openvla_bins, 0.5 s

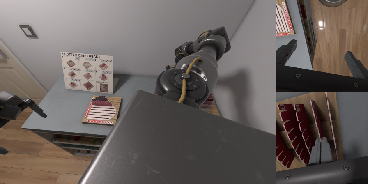R 298 -74 928, 0 66 75, 9 -75 66, 1. L -344 117 347, 0 66 75, -41 69 -60, 110. Base. Head -66 49. Camera 732, 0 -66 -75

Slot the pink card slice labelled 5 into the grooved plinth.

102 91 71 128 128 128 0 128 128 128 128 128 128 255 128 128 128 128 128
